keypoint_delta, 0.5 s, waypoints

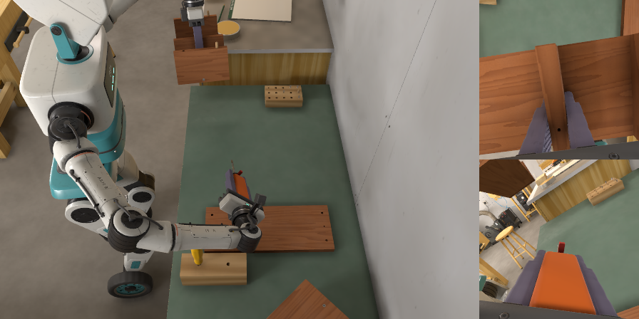R -22 1023 740, -13 29 95, 77 63 -9, 42. L -137 843 1107, 6 95 -29, 14 -30 -94, 18. Base. Camera 1180, -1 78 62, 100 1 0

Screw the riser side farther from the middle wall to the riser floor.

R500499500507506500492493502 L499495498497507523501495490 B508500552
